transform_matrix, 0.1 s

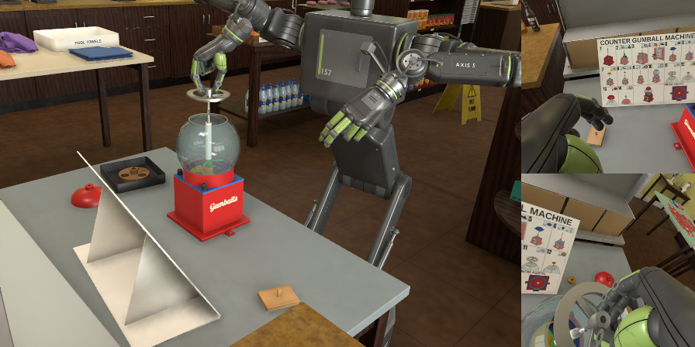R 433 -201 392, 3 2 -100, 64 -77 0, 11, tips 16 34 124, 24 62 125, 6 57 124, -10 43 56, -22 42 51. L 380 146 341, -1 -51 -86, -100 0 1, 70, tips 15 -5 125, 24 -89 125, 6 -90 125, -10 -41 66, -21 -39 60. Base. Camera 1319 616 722, -73 -53 -43, -60 80 5
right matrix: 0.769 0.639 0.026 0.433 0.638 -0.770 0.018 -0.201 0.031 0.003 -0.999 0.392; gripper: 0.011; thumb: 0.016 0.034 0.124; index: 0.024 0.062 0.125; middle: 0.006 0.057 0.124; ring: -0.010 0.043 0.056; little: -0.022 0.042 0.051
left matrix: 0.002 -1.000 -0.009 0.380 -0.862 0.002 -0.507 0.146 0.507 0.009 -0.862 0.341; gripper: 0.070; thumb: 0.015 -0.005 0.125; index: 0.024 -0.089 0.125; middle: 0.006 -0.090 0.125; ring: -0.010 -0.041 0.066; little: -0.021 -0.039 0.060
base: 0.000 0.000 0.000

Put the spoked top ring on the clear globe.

right matrix: 0.769 0.639 0.026 0.432 0.638 -0.769 0.018 -0.201 0.031 0.003 -1.000 0.388; gripper: 0.000; thumb: 0.017 0.048 0.120; index: 0.022 0.050 0.121; middle: 0.007 0.055 0.123
left matrix: 0.002 -1.000 -0.008 0.380 -0.862 0.002 -0.506 0.146 0.506 0.008 -0.862 0.341; gripper: 0.069; index: 0.023 -0.088 0.125; little: -0.022 -0.039 0.060
